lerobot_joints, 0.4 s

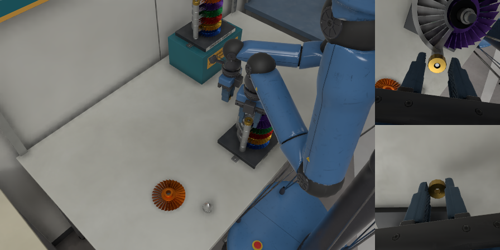R joints -26 13 71 0 -84 -163, 464 -25 70, 0 0 -100, 17 -99 0, 26. L joints -27 -19 127 0 -108 134, 282 111 192, -1 0 -100, -96 -29 1, 37. Torso joints 845. Base. Camera -33 725 1004, 43 -45 -78, -73 -68 -1
{"right_j1.pos": -26.5, "right_j2.pos": 12.8, "right_j3.pos": 71.2, "right_j4.pos": 0.0, "right_j5.pos": -83.8, "right_j6.pos": -163.0, "right_grip.pos": 28, "left_j1.pos": -27.4, "left_j2.pos": -19.4, "left_j3.pos": 127.0, "left_j4.pos": 0.1, "left_j5.pos": -108.0, "left_j6.pos": 134.2, "left_grip.pos": 40, "t1.pos": 844.7, "forward.pos": 0.0, "left.pos": 0.0, "turn_left.pos": 0.0}

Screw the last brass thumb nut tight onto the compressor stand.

{"right_j1.pos": -26.5, "right_j2.pos": 12.7, "right_j3.pos": 71.3, "right_j4.pos": 0.0, "right_j5.pos": -83.9, "right_j6.pos": -163.1, "right_grip.pos": 0, "left_j1.pos": -27.7, "left_j2.pos": -19.4, "left_j3.pos": 127.0, "left_j4.pos": 0.0, "left_j5.pos": -107.9, "left_j6.pos": 116.5, "left_grip.pos": 0, "t1.pos": 844.8, "forward.pos": -0.1, "left.pos": 0.0, "turn_left.pos": 0.0}
